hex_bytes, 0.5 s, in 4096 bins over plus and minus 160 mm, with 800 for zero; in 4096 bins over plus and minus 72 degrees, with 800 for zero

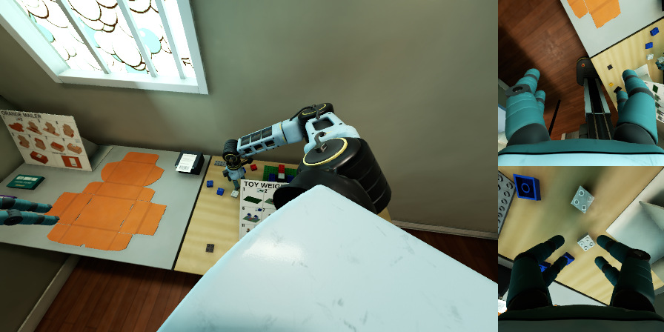R -60 689 405, 1 100 -1, 54 -2 -84, 44, tips 19 -31 131, 19 30 131, -19 30 131, -19 -30 131. L -413 297 55, 0 100 0, 62 0 79, 112, tips 19 66 131, 19 -66 131, -19 -66 131, -19 66 131. Base. Head -52 54. Camera 1563, 0 81 59, 100 0 0

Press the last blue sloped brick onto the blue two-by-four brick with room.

48766194C81080844C9A78008008008008008008008008008008008008017FA801800800800000800800800800800800800800800800800800800800800800800
